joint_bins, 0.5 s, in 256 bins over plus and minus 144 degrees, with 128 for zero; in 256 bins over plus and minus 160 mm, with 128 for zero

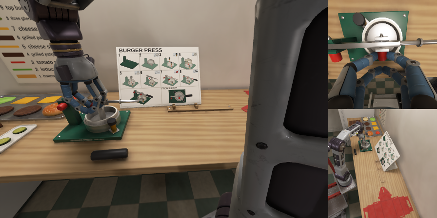R joints -35 7 94 -2 78 143, 709 263 110, 3 -1 -100, -30 -95 0, 15, tips 18 -16 146, 18 16 147, -18 6 143, -18 -6 143. Torso joints 176. Base. Head -21 31. Camera 332 158 291, 80 -31 -51, -36 -93 0

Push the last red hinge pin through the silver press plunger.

128 128 128 128 128 128 37 128 116 132 128 143 134 128 136 131 128 121 131 128 128 128 128 128 128
